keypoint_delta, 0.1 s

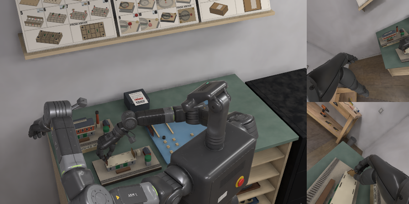R -206 1366 1374, -11 99 0, -92 -10 -38, 0, tips 15 41 124, 24 54 125, 6 54 125, -10 40 58, -20 38 54. L -336 953 1034, 0 100 0, 71 0 -71, 96, tips 15 12 123, 21 -106 124, 4 -106 125, -13 -107 122, -28 -104 102. Base. Camera 1454, 1 60 80, 100 -1 0

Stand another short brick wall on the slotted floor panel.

R499501501t502514495i498493497m499493496r500500499l501500500 L500500500500500500500500500 B500500500
